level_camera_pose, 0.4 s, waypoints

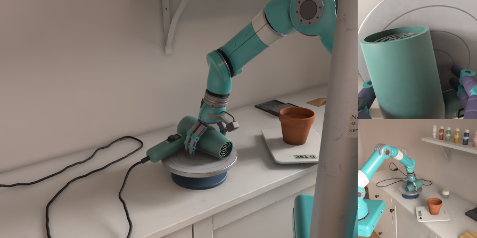R 51 415 812, -20 97 11, -82 -10 -57, 86, tips 0 -51 122, 10 50 123, -10 50 123. Camera 1317, -2 38 92, 100 5 0
R513604453480597511418490443086t500500500i500500500m500500500

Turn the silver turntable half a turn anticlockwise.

R512605454477597505438489422072t500505501
